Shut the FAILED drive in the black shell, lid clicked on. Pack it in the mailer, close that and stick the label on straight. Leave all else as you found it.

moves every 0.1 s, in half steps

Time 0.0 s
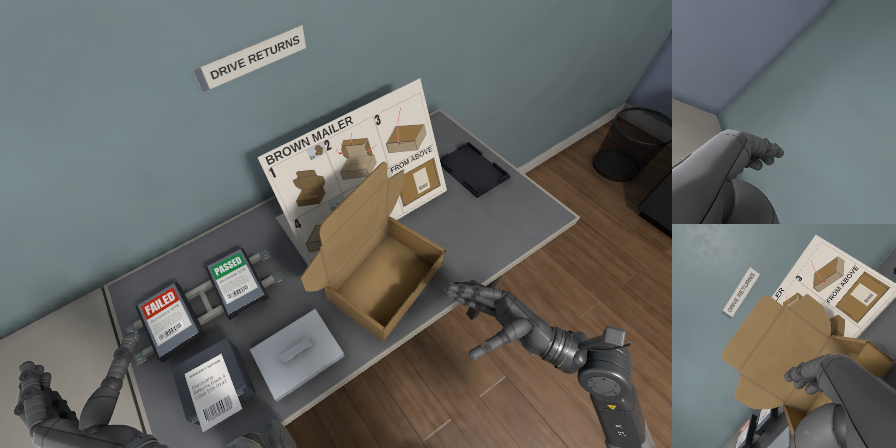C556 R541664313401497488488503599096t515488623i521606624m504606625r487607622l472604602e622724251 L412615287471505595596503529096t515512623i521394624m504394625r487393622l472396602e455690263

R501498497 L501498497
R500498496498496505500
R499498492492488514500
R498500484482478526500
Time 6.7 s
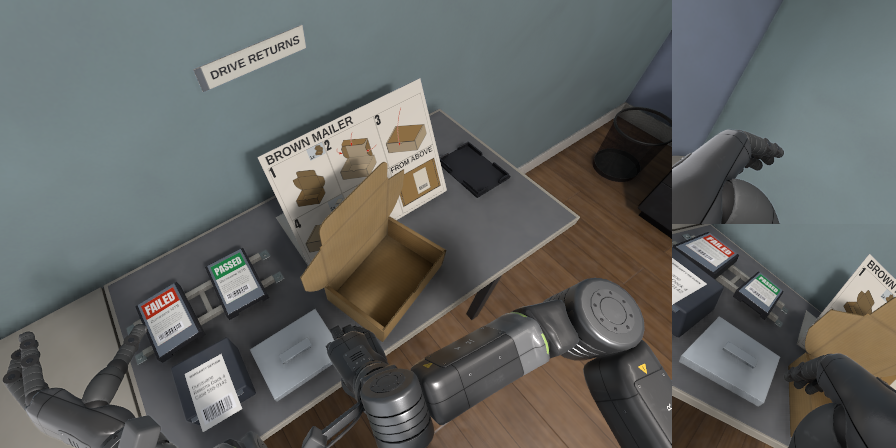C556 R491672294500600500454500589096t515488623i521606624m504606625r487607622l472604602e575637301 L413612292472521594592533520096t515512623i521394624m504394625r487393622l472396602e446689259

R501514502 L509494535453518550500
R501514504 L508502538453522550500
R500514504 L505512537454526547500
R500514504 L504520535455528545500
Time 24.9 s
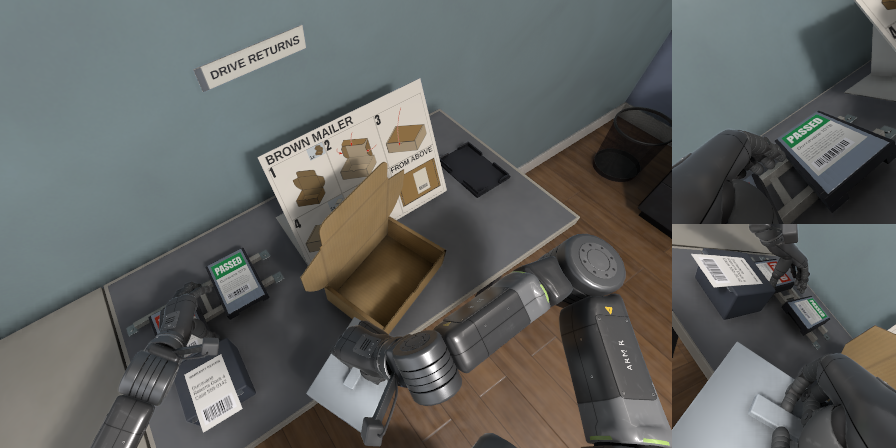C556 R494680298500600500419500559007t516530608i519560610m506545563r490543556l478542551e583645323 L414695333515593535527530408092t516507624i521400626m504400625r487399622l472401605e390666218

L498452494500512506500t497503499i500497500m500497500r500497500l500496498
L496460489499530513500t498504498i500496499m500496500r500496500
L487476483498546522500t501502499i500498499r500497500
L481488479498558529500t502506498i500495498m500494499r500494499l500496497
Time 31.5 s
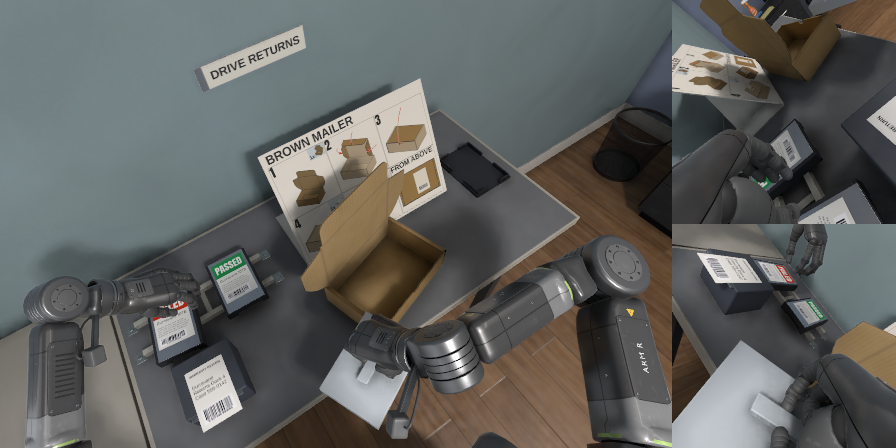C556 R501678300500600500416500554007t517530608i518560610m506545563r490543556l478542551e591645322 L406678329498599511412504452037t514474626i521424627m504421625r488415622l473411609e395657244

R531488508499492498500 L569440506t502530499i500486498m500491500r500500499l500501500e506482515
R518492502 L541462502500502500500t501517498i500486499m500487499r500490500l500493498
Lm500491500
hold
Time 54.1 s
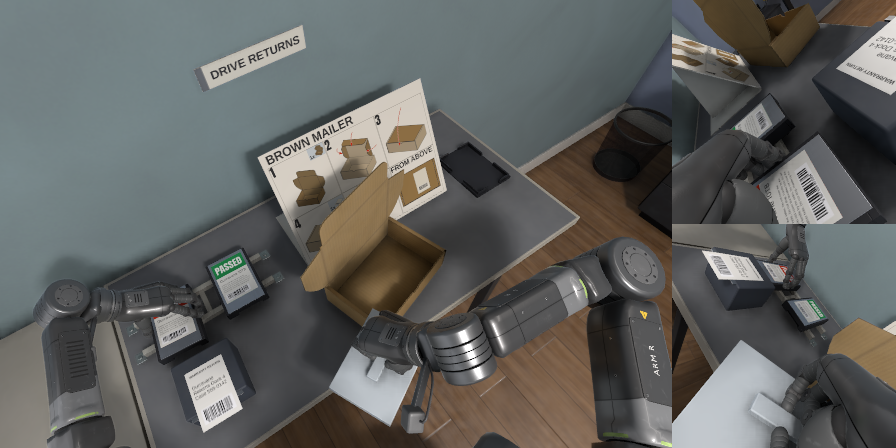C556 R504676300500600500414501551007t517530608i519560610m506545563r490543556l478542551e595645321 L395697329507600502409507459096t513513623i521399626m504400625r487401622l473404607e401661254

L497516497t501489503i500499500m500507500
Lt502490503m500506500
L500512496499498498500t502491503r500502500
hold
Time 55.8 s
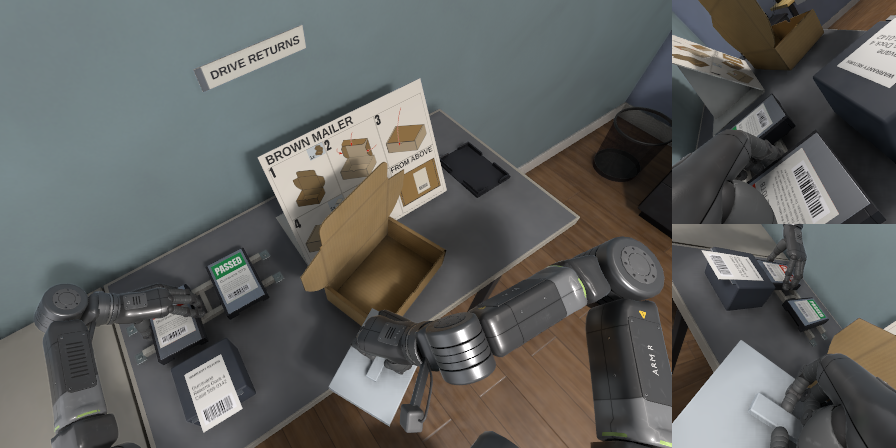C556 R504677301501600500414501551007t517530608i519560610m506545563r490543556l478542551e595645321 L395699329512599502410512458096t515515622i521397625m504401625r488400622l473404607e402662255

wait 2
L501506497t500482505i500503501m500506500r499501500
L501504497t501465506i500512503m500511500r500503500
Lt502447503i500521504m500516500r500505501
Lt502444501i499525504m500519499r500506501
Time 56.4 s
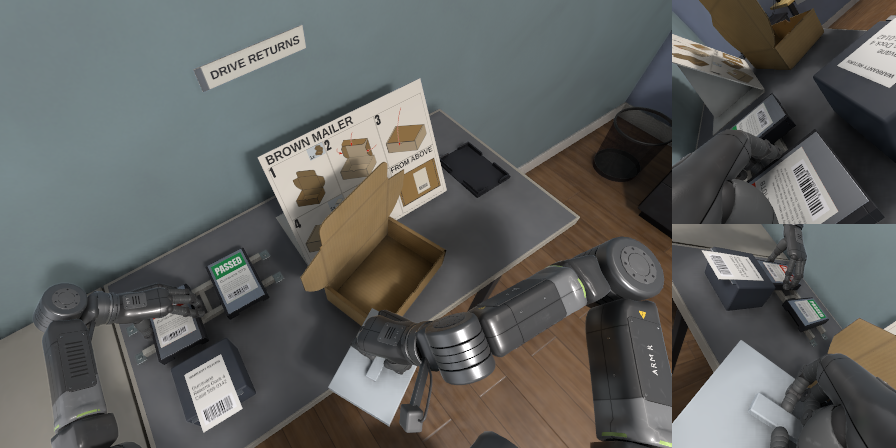C556 R504677301501600500414501551007t517530608i519560610m506545563r490543556l478542551e595645321 L395699329512599502410512458096t516512623i521396625m504400625r488400622l473404607e402662255

Lr500507501
Lm501520499
Lt500447500
L502502495
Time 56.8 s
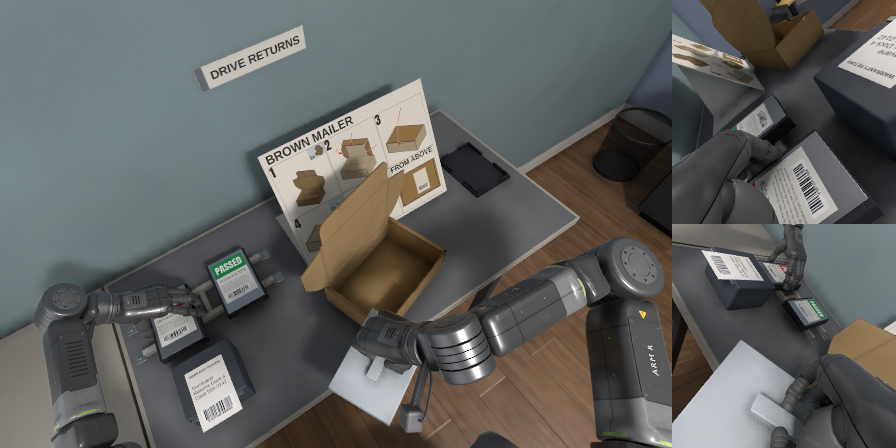C556 R504677301501600500414501551007t517530608i519560610m506545563r490543556l478542551e595645321 L395699329512599502410512458096t516511623i520396625m503399625r487400622l473404607e402662255

L502496495
L501492497
L501486497t499448500i501526504m501521499r501507501
L503484497
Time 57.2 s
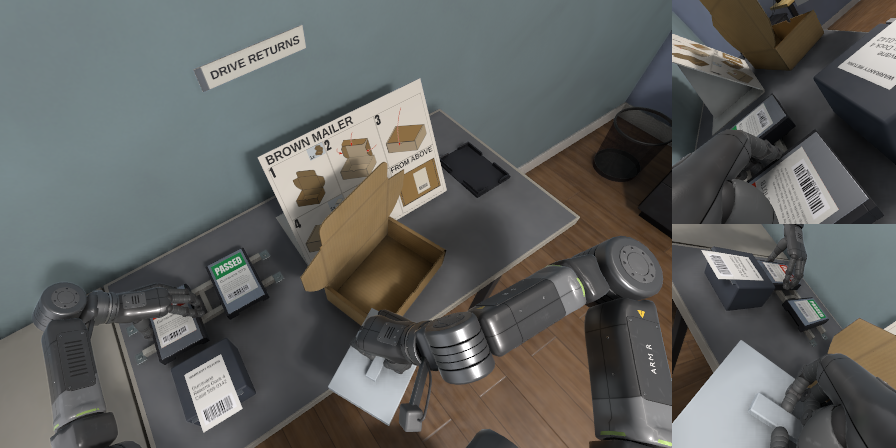C556 R504677301501600499414501551007t517530608i519560610m506545563r490543556l478542551e595645321 L395698329512599501410511458096t516511623i521396625m503399625r487399622l473404607e402662255

hold
Lt498448500i500524504
hold
hold
L502500499
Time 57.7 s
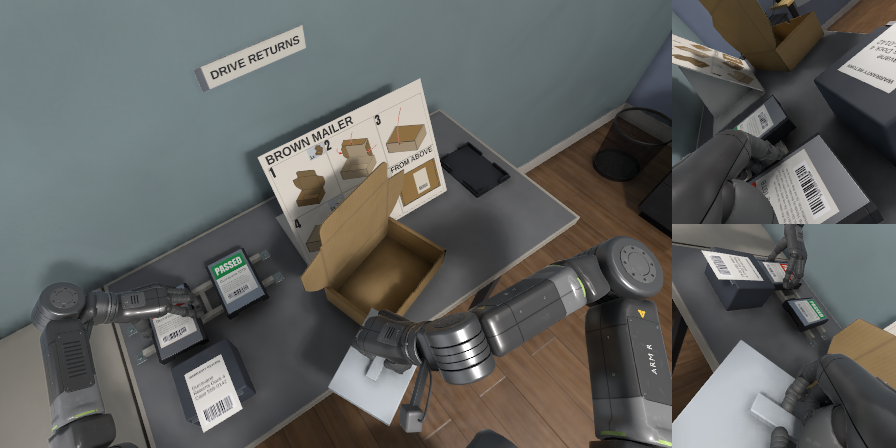C556 R504676301501600500414501551007t517530608i519560610m506545563r490543556l478542551e595645321 L395698329512599501410511458096t515510624i521397625m503399625r488399622l473404607e401662254

L502506499t498461503i500517504m501517500r501506501
L504506499t499487503i500506502m500506501r500502500
Lt500501500i500499500m500499500r500499500
Lt500501500m500499500r500499500l500499499
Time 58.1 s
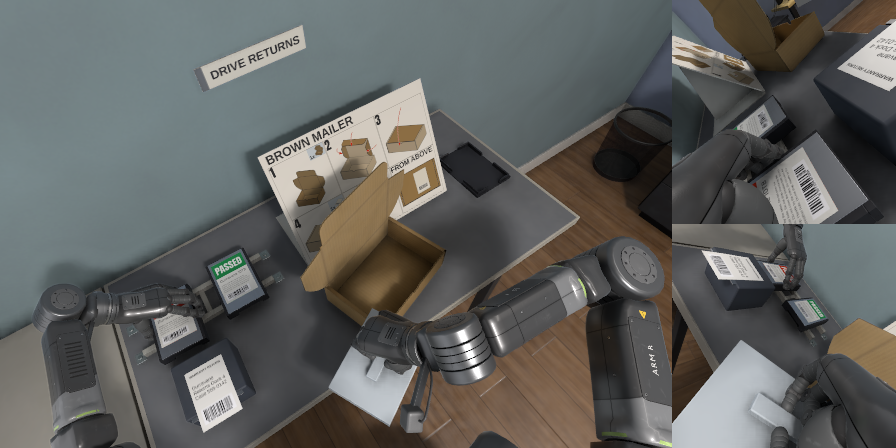C556 R504676301501600500414501551007t517530608i519560610m506545563r490543556l478542551e595645321 L395698329513599502410513458096t515513623i521396625m503398626r488398622l473404607e402662255

Lt501500500i500499500m500498500r500498500l500498499
Lt500499500i500499499m500498500r500498500l500497498
Lt500503499i500495498m500495499r500494499l499493497
Lt500510494i500488492m500489495r500489495l499483490
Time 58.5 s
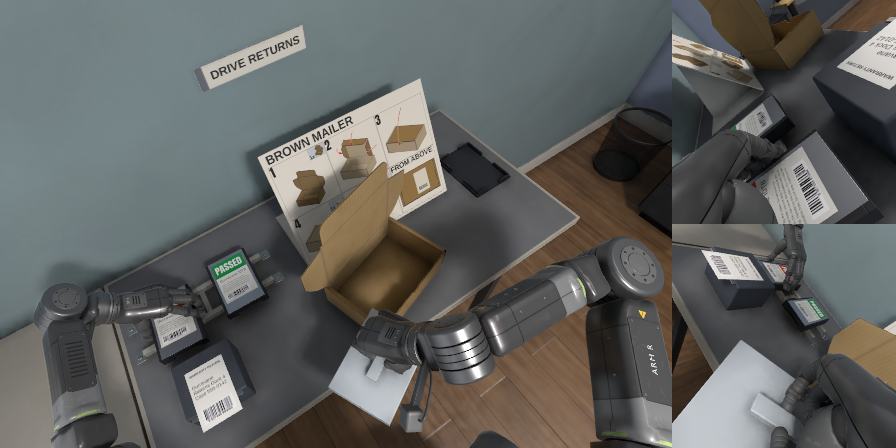C556 R504677301501600500414501551007t517530608i519560610m506545563r490543556l478542551e595645321 L395699329512599502410511458096t516515622i521394624m503395625r487395622l473403606e402662255

Lt499514491i500481485m500487492r500485491l499479486
Lt500512492i500484489m501488492r500490493
Lt502506496i500494496m501491494r500491494
Lt499503498l499496496
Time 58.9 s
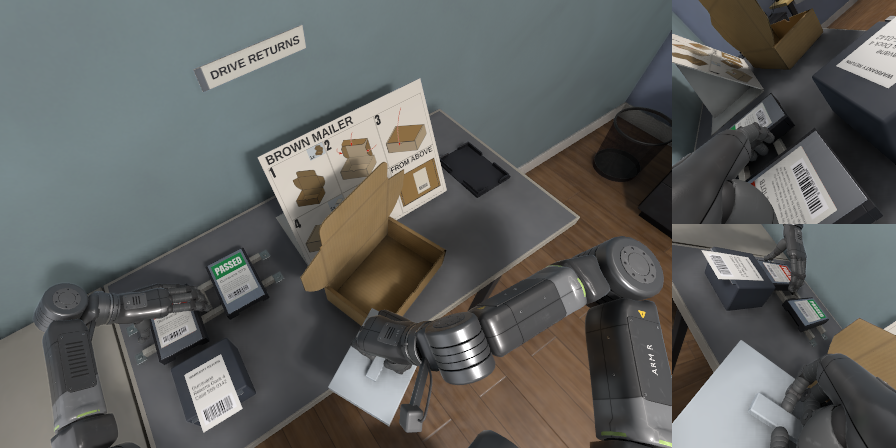C556 R504677301501600500414501551007t517530608i519560610m506545563r490543556l478542551e595645321 L395699329511599502410511458096t515529614i521375612m504381617r487381614l472384593e402662255

Lt500500499
Lt499499499
Lt500499500
L502496499503500501500
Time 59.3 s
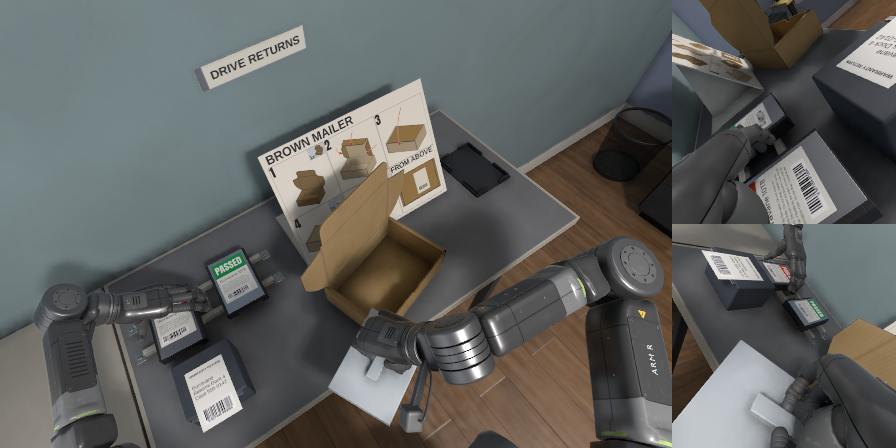C556 R504677301501600500414501551007t517530608i519560610m506545563r490543556l478542551e595645321 L395699329511599502410511458096t515529613i521377613m504377615r487377611l472383592e402662255

L502496499504498505500
L503496501508494510500
L503496503509492512500
L501496504509490514500
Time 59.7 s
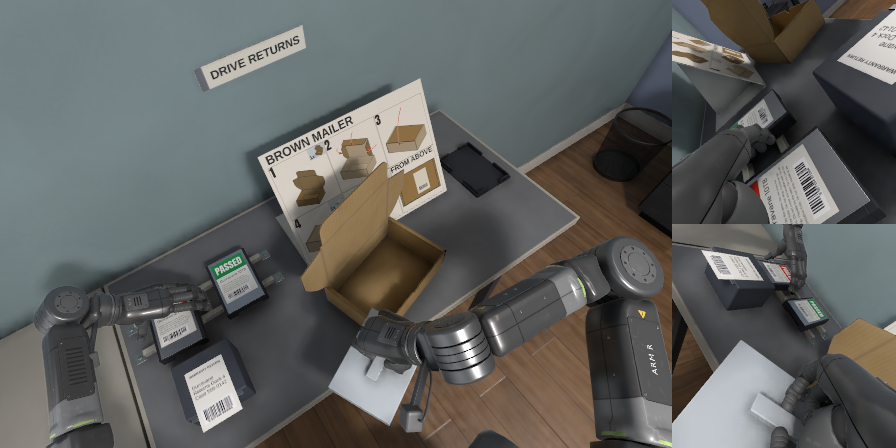C556 R504677301501600500414501551007t517530608i519560610m506545563r490543556l478542551e595645321 L394699329506600506411508456096t515529613i521377613m504377615r487377611l472383592e399664250

L501498504509492512500
L502500499507494508500
L504500499
hold
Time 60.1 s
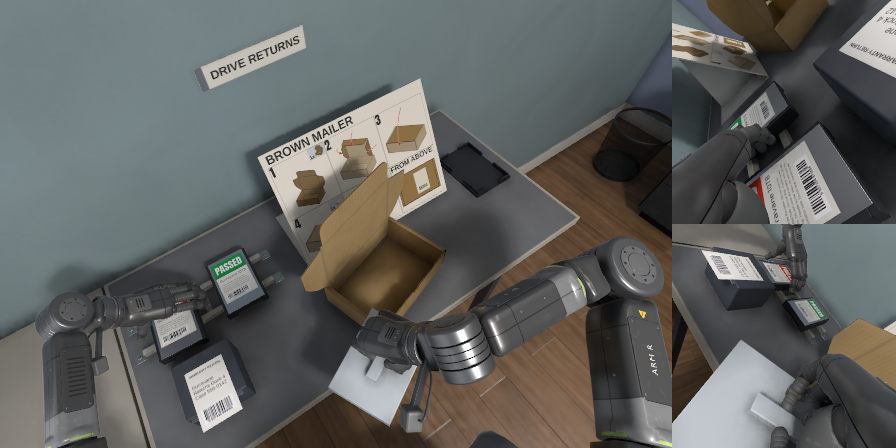C556 R504677301501600500414501551007t517530608i519560610m506545563r490543556l478542551e595645321 L394699330500599511412505452096t515529613i521377613m504377615r487377611l472382592e397665246

hold
hold
L502498499501504502500t500499500i500503502m500504502r500503502l500503503
L502496499501508502500t500495504i500508506m500509506r500508506l500509507
L502496499t500490506i500512508m500512508r500512508l500512509
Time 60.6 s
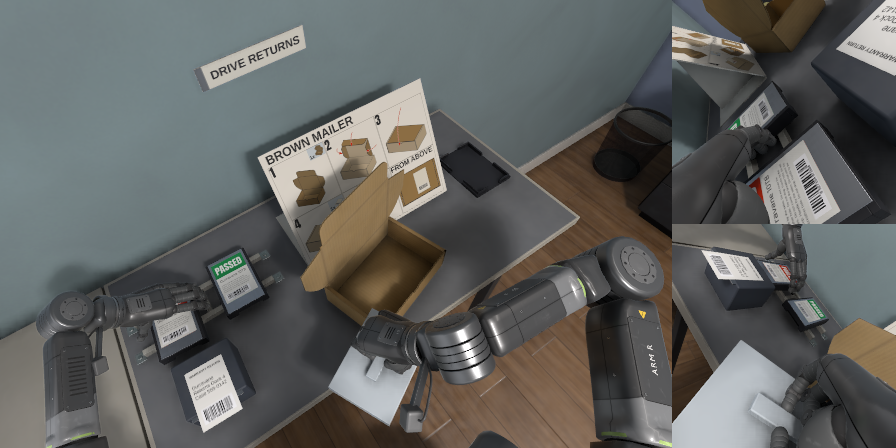C556 R504677301501600500414501551007t517530608i519560610m506545563r490543556l478542551e595645321 L394699330500599511411505454096t515527614i521381616m504381618r487380614l472386595e398665247

Lt500492505i500512508m500512507r500512507l500511508
Lt500495503i500512507m500512505r500512505l501510506
Lt500496502i500514504m500512502r500512503l501508505
Lt500493504i500512502m500511501r500510501l500506503
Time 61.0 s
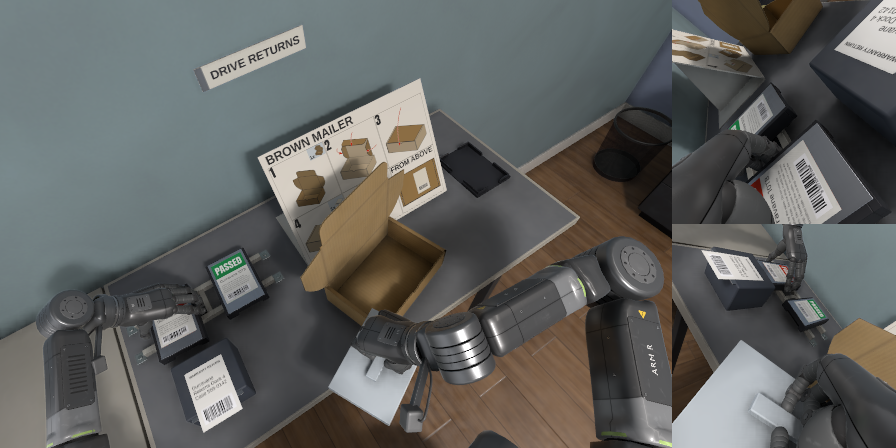C556 R504677301501600500414501551007t517530608i519560610m506545563r490543556l478542551e595645321 L394699330500599511411505455096t515518620i521396624m504397625r487396621l472400604e398665247

Lt500492504i500496499m500511500r500511500
Lt500499500m500505500r500505500
Lt500482504i500512502r500502500l500503502
Lt501461505i499527503m500509500r500504501
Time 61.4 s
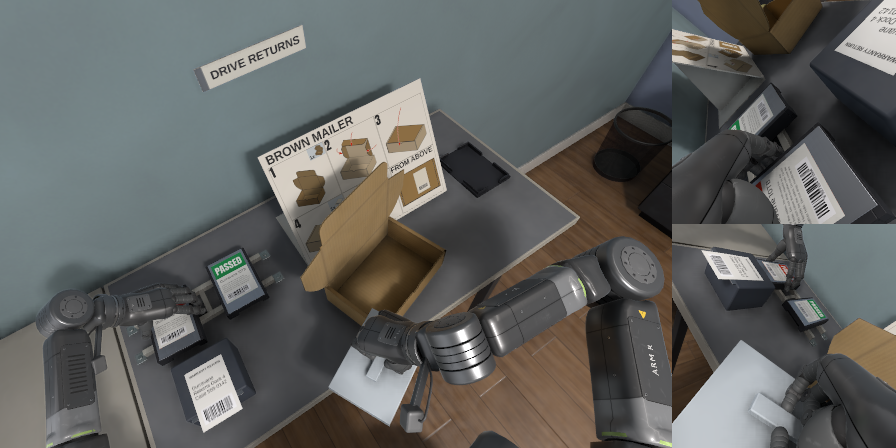C556 R504677301501600500414501551007t517530608i519560610m506545563r490543556l478542551e595645321 L394699330499599511411504455096t515519620i521397625m504402625r487402621l472403606e398665247

Lt501446503i499533501m500514500r500507501
Lt501450501i499527501m500515500r501508501
Li500528501m500517499r501509501
Li500529501
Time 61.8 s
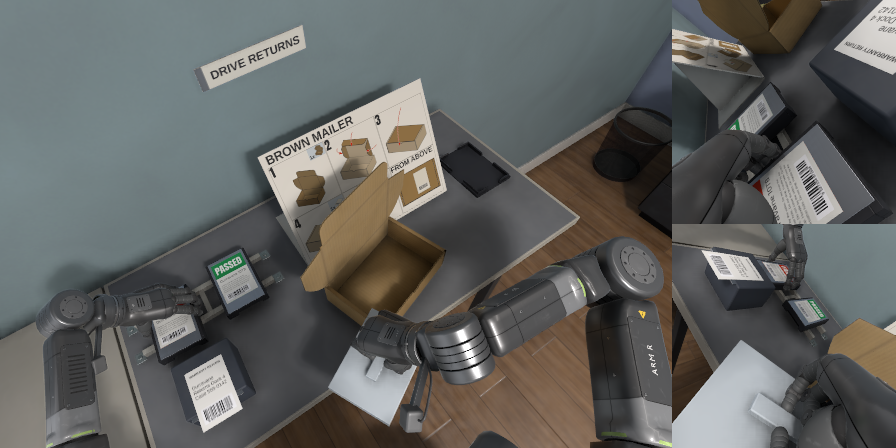C556 R504677301501600500414501551007t517530608i519560610m506545563r490543556l478542551e595645321 L394699330499599511411504455096t516512623i521400625m504400625r487401621l472407608e398665247

Lt500454500
hold
hold
L502494499
Rt502519488i506475477 L502488499t499455500i500531501m501519500
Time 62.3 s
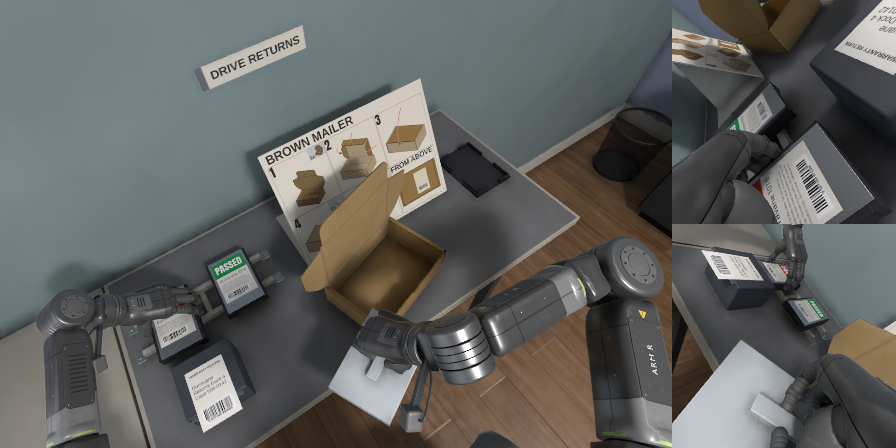C556 R504677301501600500414501551007t517530608i519560610m506545563r490543556l478542551e595645321 L394699330499599511411504455096t516511623i521399625m504400625r487400621l472407608e398665247

L502484499
L504482499
L504482499t497455500
hold
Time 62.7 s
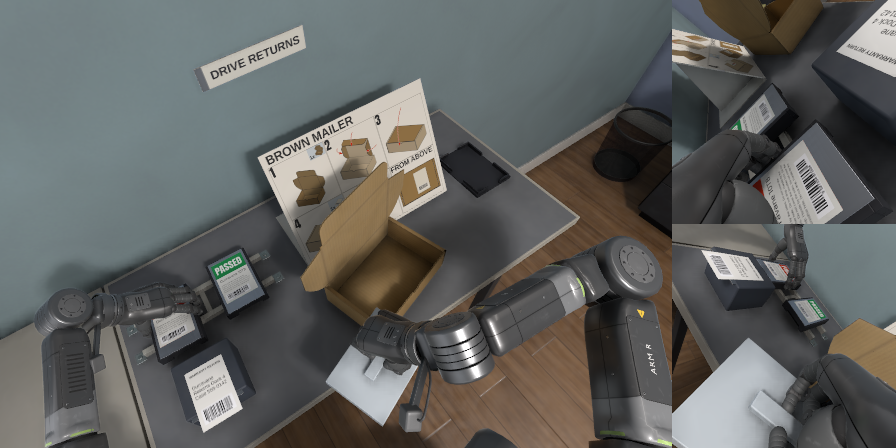C556 R504677301501600500414501551007t519530608i518559609m506545563r490543556l478542551e595645321 L394698330499599511411504455096t516511623i521400625m505400625r488400621l472407608e398664247

hold
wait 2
R504498499 L504486499t497456500
R506498500 L506482498
R508498504500498500500 L506476498
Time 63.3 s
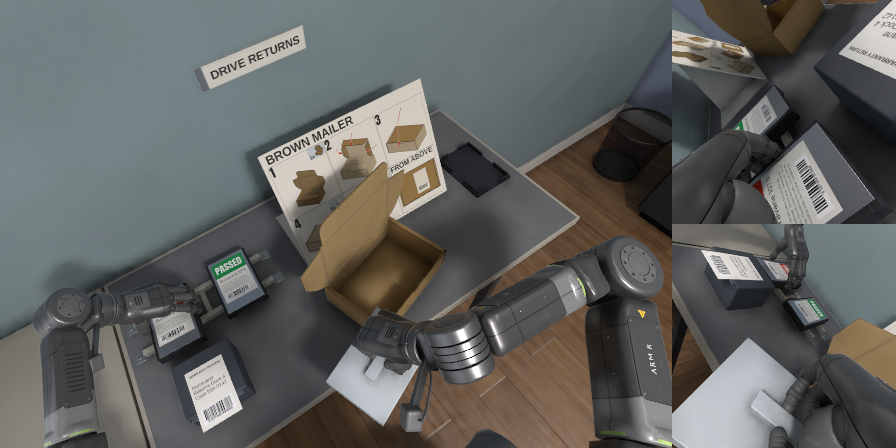C556 R504677301501600500414501551007t519530608i518559609m506545563r490543556l478542551e596645321 L394697331500599511411505455096t516511623i521400625m505400625r488400621l472407608e398664247

R510498505 L506470498
R514498508500498500500 L506458500t496457500r501511501e500478506
R516498509500498500500 L511452500
R520496514500496500500t499520488 L516448503
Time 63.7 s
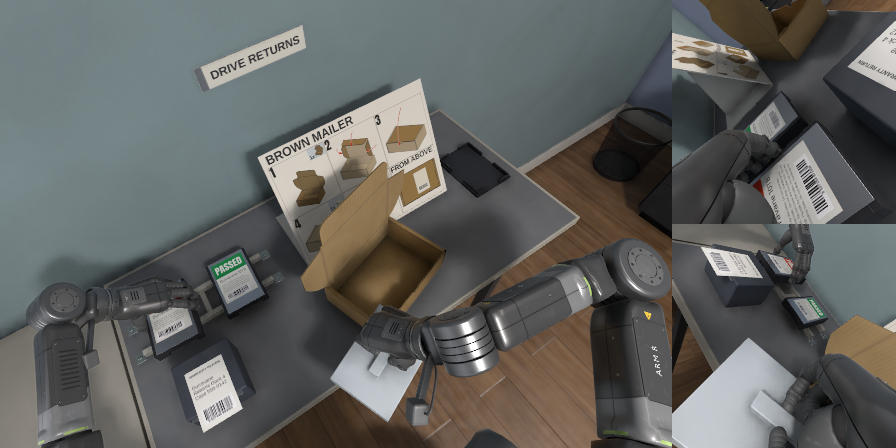C556 R506677303501600500413501550007t519530608i518559609m506545563r490543556l478542551e599646321 L395691331500599511411505455096t516511623i521400625m505400625r488400621l472407608e397661248

R521496516501496502500 L525452503
R524496519501494502500 L535454508
R527498520500494500500 L547456512500498500500
R530496523500494500500 L563458515
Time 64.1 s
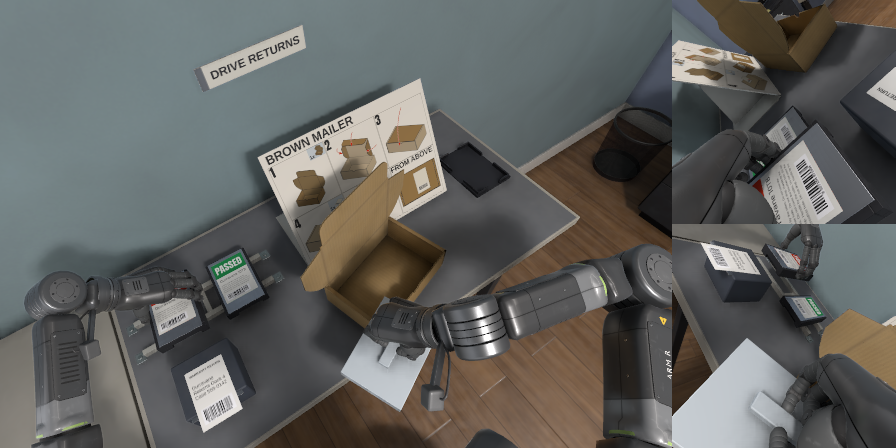C556 R510676307501600500412501547007t518529608i518559609m506545563r490543556l478542551e605647319 L401683333500599511411505455096t516511623i521400625m505400625r488400621l472407608e398659249

R529496521500494500500 L576466514
R528496524500494500500 L585472511
R528498524500494500500 L586478506500498500500t496458501e503502503
R528498524500494500500 L584482496500496500500e499500498
